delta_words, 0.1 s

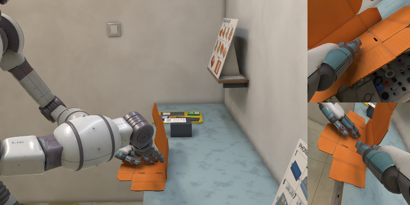R -41 562 1143, 2 100 -2, 32 2 95, 36, tips 74 127 92, 37 177 120, 6 189 126. L -133 669 1431, 24 97 -1, -97 24 5, 35, tips 73 -128 92, 37 -177 119, 6 -189 126. Base. Camera 1388, -1 24 97, 100 3 0

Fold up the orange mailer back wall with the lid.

R left 3 up 4 near 35 tipleft 1 close 1t498501500i500500499m500500500 L left 3 down 14 away 4 ccw 1 tipleft 5 close 15t501500500i500500500m495523520 B500500500
